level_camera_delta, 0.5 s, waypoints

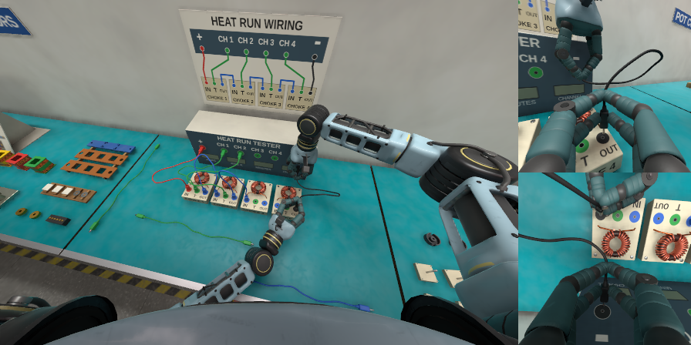R 143 504 380, 0 100 -3, -99 0 12, 0, tips 19 0 130, 19 8 131, -19 11 130, -19 -11 130. L 131 537 274, 60 -4 80, 80 -5 -60, 0, tips 18 3 130, 19 -5 131, -19 -11 131, -19 10 130. Base. Head 0 53. Camera 628, 0 80 60, 100 0 0

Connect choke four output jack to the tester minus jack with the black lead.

R501500502499500500500t500535467i500452445m500452451r500546452 L500503501500500500500t500464468i500547446m500548450r500452450 E500500
